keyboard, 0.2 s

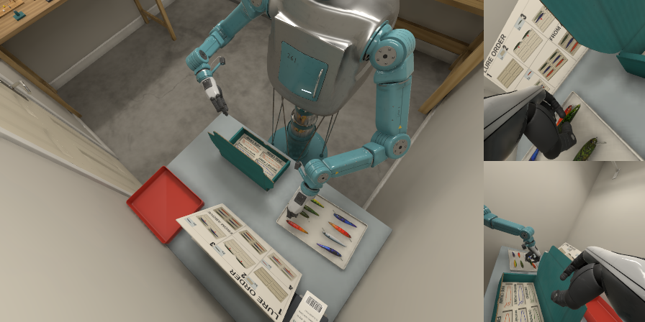R -146 764 559, 39 83 -40, 8 -47 -88, 13, tips 15 26 125, 15 67 126, 6 43 75. L 121 958 197, 14 99 -10, 66 -1 75, 4, tips 18 -33 106, 18 -60 107, 6 -45 65. Base. Camera 1005, -10 91 40, 99 11 0

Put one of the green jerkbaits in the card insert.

R> d35 f8 s22 k1 q9 j3 L> a1 r19 w31 i1 e12 l3 x4
